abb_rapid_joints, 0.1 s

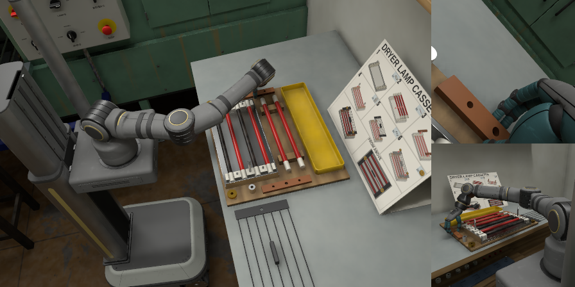R joints 26 89 93 65 -58 73 -61, 549 191 26, 0 0 -100, -10 100 0, 23, tips 13 22 105, 20 58 105, 5 58 106. Torso joints 521. Base. Camera 460 -816 1009, -6 63 -78, 99 -8 -13
MoveAbsJ [25.7,89.0,92.5,64.6,-58.4,73.0,-60.8], vmax, fine, tool0;
g_MoveTo 22.7;
Set_thumb [12.6,22.4,104.6];
Set_index [19.9,57.9,105.3];
Set_middle [5.2,57.7,105.5];
Set_torso [521.2];
Set_base [0.0,0.0,0.0];

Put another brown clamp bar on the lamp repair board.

MoveAbsJ [32.5,83.6,92.6,75.3,-59.2,66.5,-45.0], vmax, fine, tool0;
g_MoveTo 21.1;
Set_thumb [12.6,23.7,104.6];
Set_index [19.4,57.5,105.3];
Set_middle [5.2,56.7,105.5];
Set_base [0.2,-0.1,0.0];
